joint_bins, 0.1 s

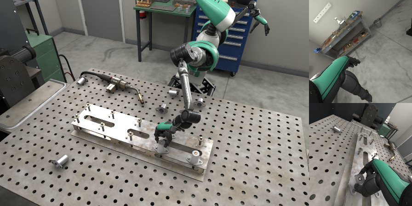R joints 31 125 -74 70 -71 87 -33, 28 -784 113, -5 -21 -98, -96 26 -1, 16, tips 15 24 124, 15 66 125, 7 45 63, -10 43 56, -22 42 51. L joints 5 62 54 120 76 -108 6, 367 469 226, 0 0 -100, -100 0 0, 96, tips 15 12 123, 21 -106 124, 4 -106 125, -13 -107 122, -28 -104 102. Torso joints 211. Base. Camera 254 -1409 916, -30 71 -64, 92 39 0

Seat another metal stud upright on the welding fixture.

128 128 128 127 128 128 128 26 128 116 131 126 140 132 128 128 128 128 128 128 128 128 128 128 128 128 128 128 128 128 255 128 128 128 128 128 128 128 128 128 128 128 128 128 128 128 128 128 128 128
